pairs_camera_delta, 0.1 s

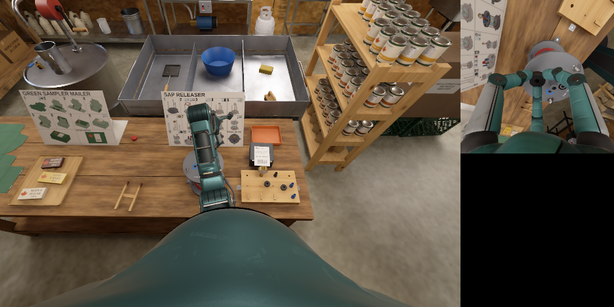R -82 -46 800, 0 55 84, -10 83 -54, 22, tips 0 -18 152, 17 10 152, -18 10 152. Base. Head 1 57. Camera 900, 0 -54 -84

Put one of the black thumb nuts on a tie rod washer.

position x=-29 y=-1 z=+16 rotation rx=+0.5 ry=-1.3 rz=-2.1 grip=-15 thumb thumb_x=+0 thumb_y=+15 thumb_z=-7 index index_x=-18 index_y=-10 index_z=-10 middle middle_x=+20 middle_y=-12 middle_z=-11 | base forward=+0 left=+0 turn_left=+0.0
